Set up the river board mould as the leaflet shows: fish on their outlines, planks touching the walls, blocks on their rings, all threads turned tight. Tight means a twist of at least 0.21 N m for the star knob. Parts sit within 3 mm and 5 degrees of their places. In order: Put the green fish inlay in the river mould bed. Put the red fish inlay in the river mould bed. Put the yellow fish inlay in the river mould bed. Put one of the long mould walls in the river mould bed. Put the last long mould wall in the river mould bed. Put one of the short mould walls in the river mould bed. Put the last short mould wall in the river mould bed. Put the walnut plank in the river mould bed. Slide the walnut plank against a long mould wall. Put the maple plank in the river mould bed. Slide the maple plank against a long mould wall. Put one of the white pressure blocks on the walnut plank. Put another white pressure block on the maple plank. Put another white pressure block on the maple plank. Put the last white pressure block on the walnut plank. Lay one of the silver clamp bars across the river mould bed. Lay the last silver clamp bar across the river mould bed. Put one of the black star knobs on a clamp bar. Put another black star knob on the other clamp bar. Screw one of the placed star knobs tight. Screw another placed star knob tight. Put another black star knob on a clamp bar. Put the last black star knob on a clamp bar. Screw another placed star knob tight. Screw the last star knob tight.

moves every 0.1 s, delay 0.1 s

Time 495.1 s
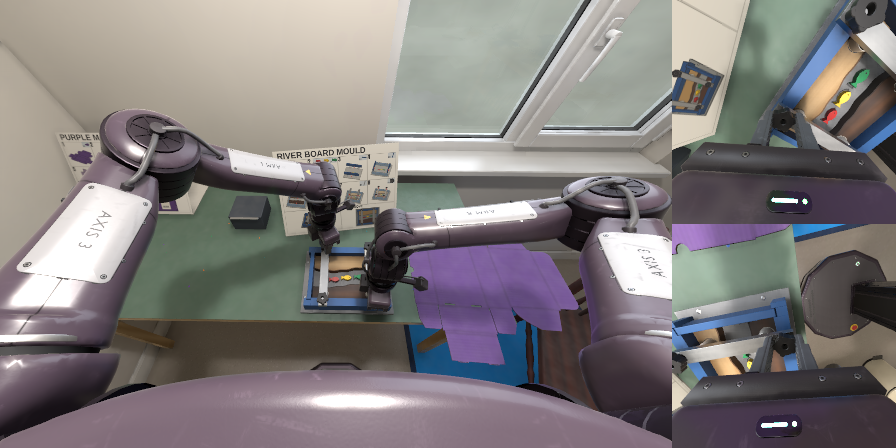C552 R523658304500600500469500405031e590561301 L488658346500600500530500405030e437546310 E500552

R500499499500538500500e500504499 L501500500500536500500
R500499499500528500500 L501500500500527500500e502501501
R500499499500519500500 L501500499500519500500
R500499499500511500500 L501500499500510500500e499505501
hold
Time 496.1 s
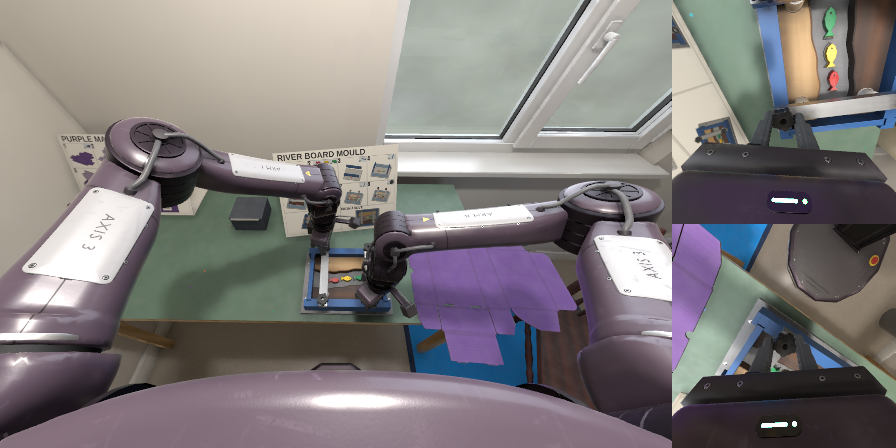C552 R523659304500600500423500436031e591563300 L488659346499600500477500403036e438547310 E500552

hold
hold
hold
hold
R499496499 L499496499
R500491499e499491502 L499490499
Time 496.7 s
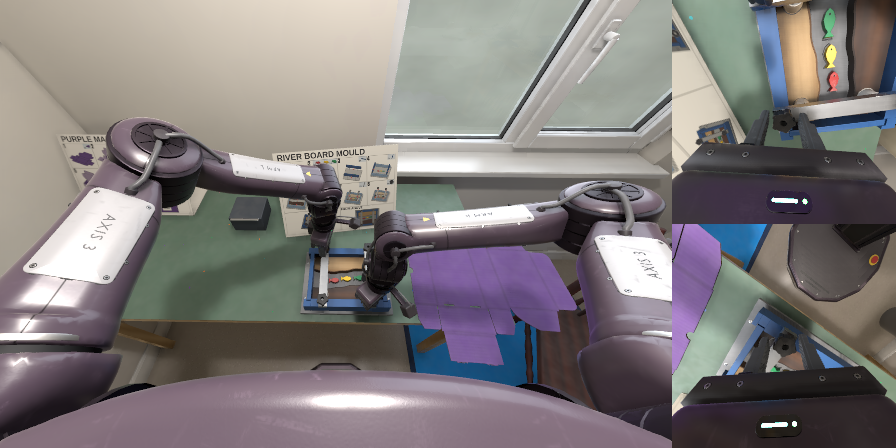C552 R523659304500600500422500437042e591563300 L488659346499600500476500403041e437547309 E500552

R502480499e499478503 L498479498
R505469498e505469500 L493469497
R516462496e516463491 L482462495e494488499
R529461493e526459480 L470461493e470473491
R542467490e538470467 L457467490e458472485
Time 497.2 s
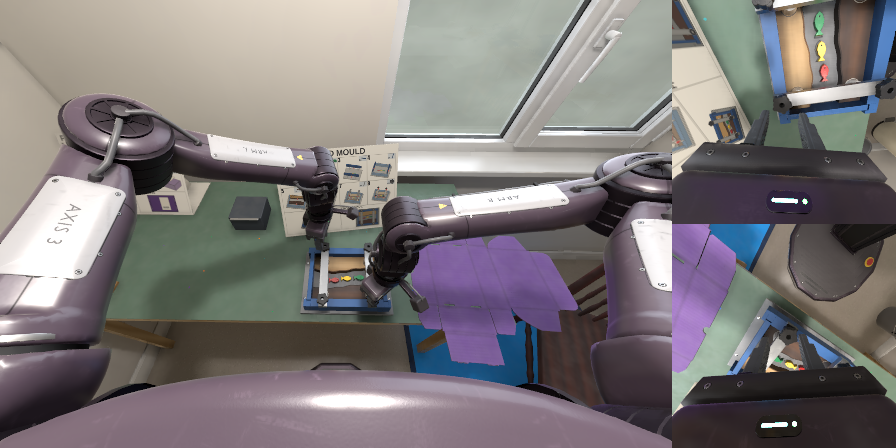C552 R528644303500600500422500437042e598545296 L483644345498600500476499403041e427536307 E500552

R549475488e546485455 L448474489e454478482
R551486488 L448486488e459488482
R548495490 L452495489e461500483
R538499492 L462499492e467508486
R527499494 L471500494
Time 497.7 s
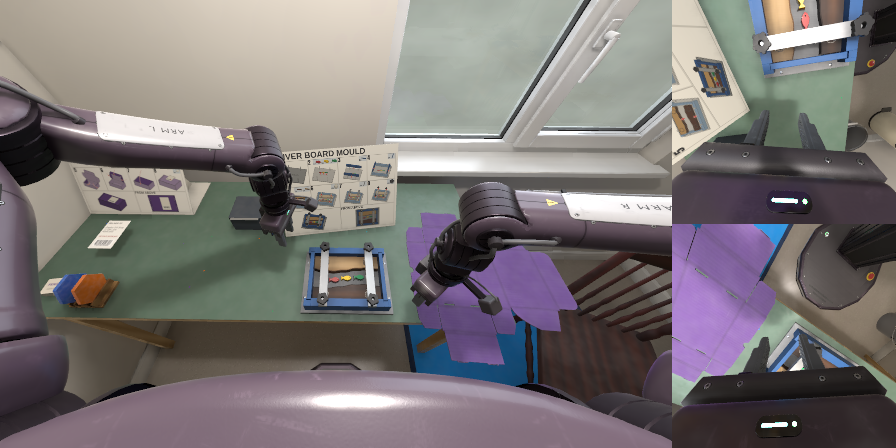C552 R554634298500600500422500437042e619543271 L456634340499600500476500403041e404531297 E500552

R515500496 L483500497
R508500498 L492500498
hold
hold
hold
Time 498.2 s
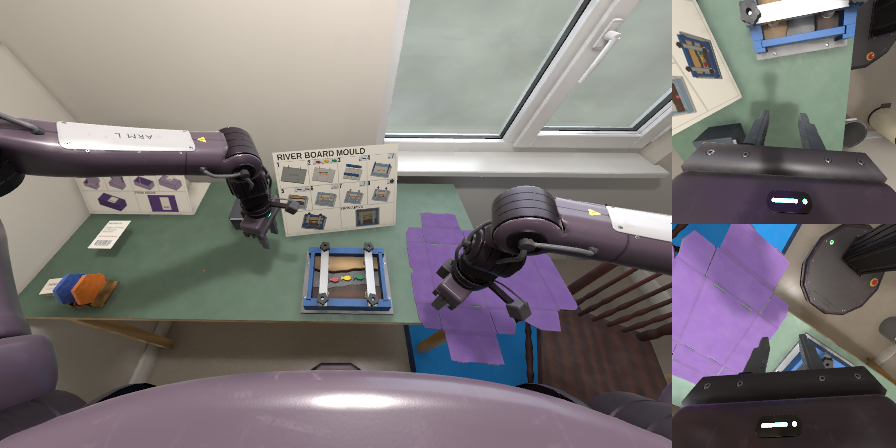C552 R560634297500600500422500437042e622544265 L450634339499600500476500403041e401531295 E500552

hold
hold
hold
hold
hold
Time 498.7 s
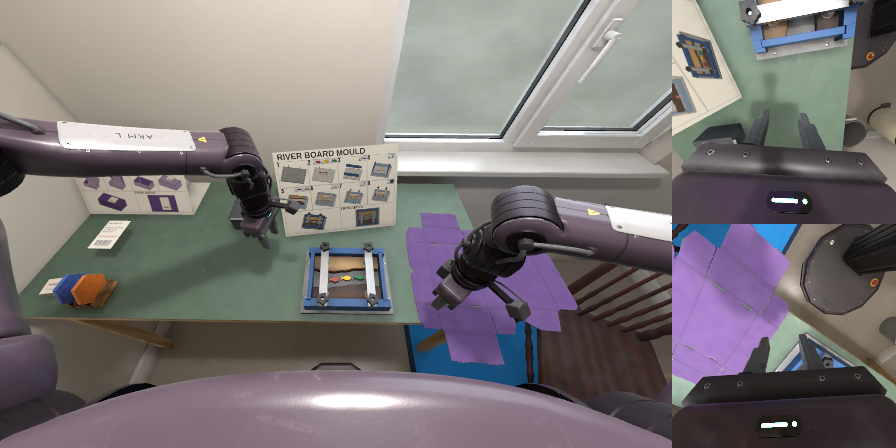C552 R560634297500600500422500437042e622544265 L450634339499600500476500403041e401531295 E500552

hold
hold
hold
hold
hold
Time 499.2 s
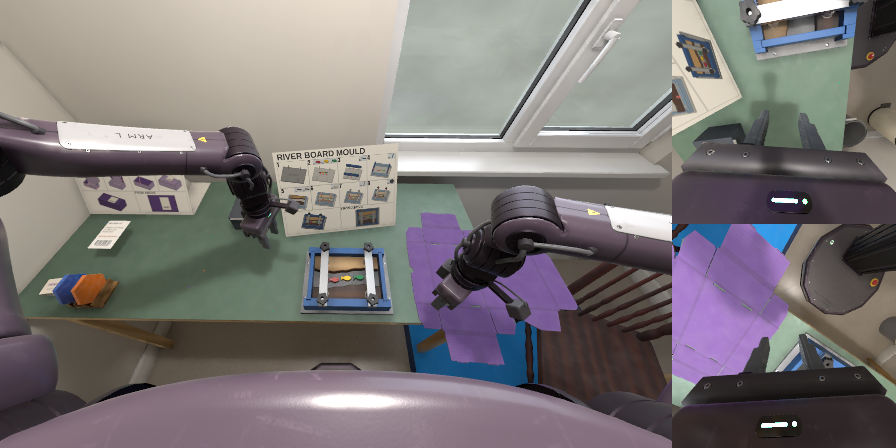C552 R560634297500600500422500437042e622544265 L450634339499600500476500403041e401531295 E500552

done
